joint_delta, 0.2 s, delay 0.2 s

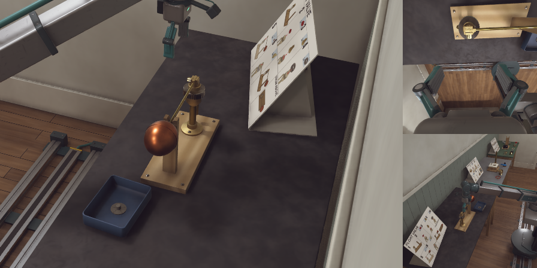R joints -41 112 218 219 0 -112 41, 677 546 268, 0 0 -100, 0 -100 0, 96. Torso joints 488. Camera 1102 -753 1092, -20 75 -63, 95 30 5

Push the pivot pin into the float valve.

done
